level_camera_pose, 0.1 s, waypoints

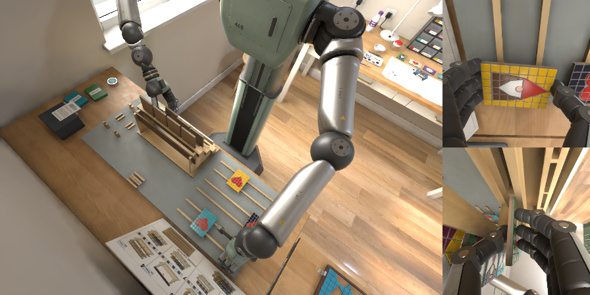R -137 723 567, 43 68 -59, 67 20 72, 4, tips 0 -15 145, 23 7 146, 0 7 146, -23 7 147. L 142 844 67, 0 100 -2, 68 2 74, 83, tips 0 52 145, 23 -48 146, 0 -48 146, -23 -49 147. Base. Camera 1742, 9 86 50, 99 -11 0
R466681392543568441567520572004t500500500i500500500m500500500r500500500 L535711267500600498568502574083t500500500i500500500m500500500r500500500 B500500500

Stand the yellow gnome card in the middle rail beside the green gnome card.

R465681391539567437572520566004t500501499 L534708267500600496575503566068t500467496i500517499m500518499r500518499
